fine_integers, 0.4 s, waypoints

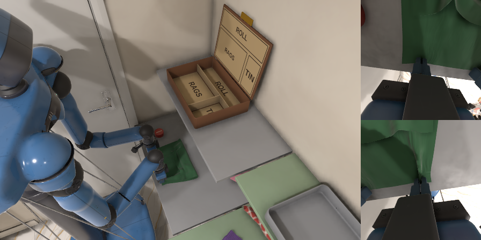R 371 -37 13, 1 1 -100, 0 -100 -1, 7. L 373 122 13, 0 0 -100, -1 -100 0, 4. Base. Camera 303 -669 1196, 20 63 -75, 93 -36 -5
37054,-3743,1317,-31361,35,-140,719,37299,12204,1329,-31408,87,-67,395,0,0,0

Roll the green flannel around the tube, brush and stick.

37018,-3314,992,-31362,35,-2,685,37343,11814,1095,-31413,89,-62,0,-7,-3,0
